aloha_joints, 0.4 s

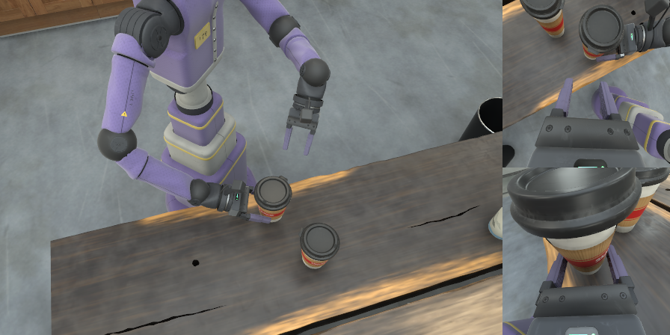R joints 12 58 -48 82 -134 -22 8, 399 -250 843, 88 39 -27, 41 -91 0, 59. L joints 55 -1 -47 75 56 -75 152, 410 -128 962, 12 -63 -76, -98 -19 0, 40. Torso joints 397. Camera 590 -650 1746, -27 45 -85, 87 49 -1
[0.957, -0.013, -0.827, 1.312, 0.979, -1.308, 2.647, 0.59, 0.205, 1.011, -0.841, 1.432, -2.338, -0.376, 0.137, 0.87, 0.397]

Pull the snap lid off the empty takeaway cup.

[0.957, -0.013, -0.827, 1.313, 0.979, -1.308, 2.647, 0.59, 0.543, 0.936, -1.249, 1.269, -2.582, -0.503, 0.398, 0.83, 0.397]
